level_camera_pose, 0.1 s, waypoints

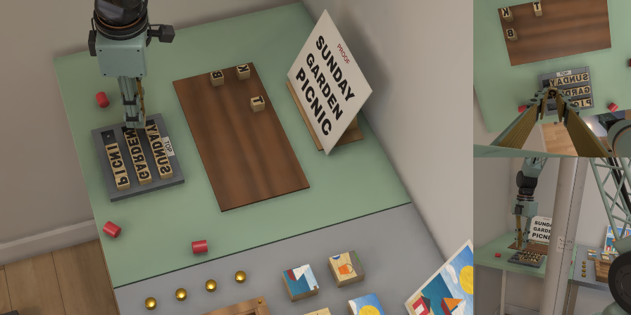R -181 1188 956, 0 100 0, 0 0 -100, 23. Camera 1274, 1 81 58, 100 -1 0
R455797489500600500500500400023

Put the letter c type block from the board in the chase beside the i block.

R447797486499600500442499419012
